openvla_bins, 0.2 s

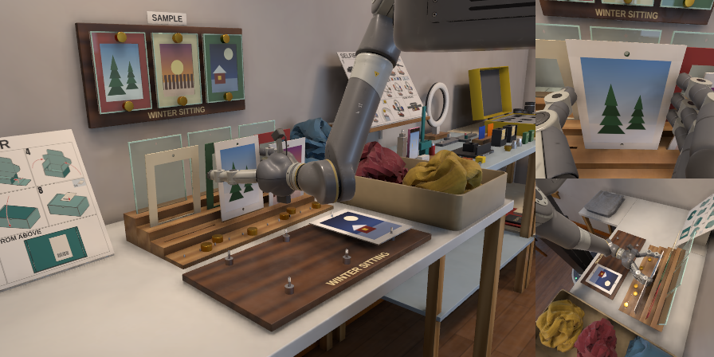R -62 -23 1102, -69 -10 72, 72 -19 67, 136, tips 0 -81 177, 30 78 178, 0 79 179, -30 79 178. Camera 401, -3 -97 -25

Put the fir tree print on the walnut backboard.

137 115 115 118 130 119 203 128 128 128 128 128 128 128 128 128 128 128 128
